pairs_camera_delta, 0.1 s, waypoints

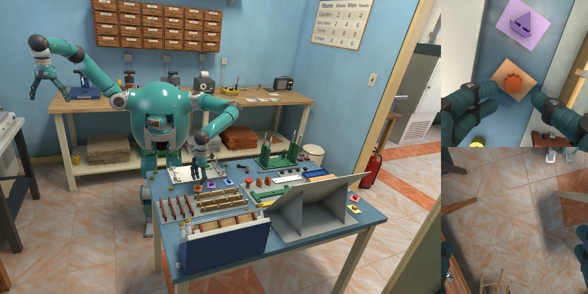R -787 -228 1175, -9 89 45, 98 0 19, 126, tips 0 -75 146, 12 74 147, -12 74 147. L -111 165 1297, -10 89 45, 56 43 -71, 35, tips 0 27 145, 12 -25 146, -12 -26 147. Base. Camera 805, 9 -89 -45

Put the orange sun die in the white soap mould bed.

R: position x=+0 y=-1 z=+0 rotation rx=+0.0 ry=-0.1 rz=+0.0 | L: position x=-1 y=+20 z=+10 rotation rx=+0.0 ry=+0.1 rz=+0.4 grip=-1 thumb thumb_x=+0 thumb_y=-1 thumb_z=+0 index index_x=+0 index_y=+1 index_z=+0 middle middle_x=+0 middle_y=+2 middle_z=+0 | base forward=+0 left=+0 turn_left=+0.0
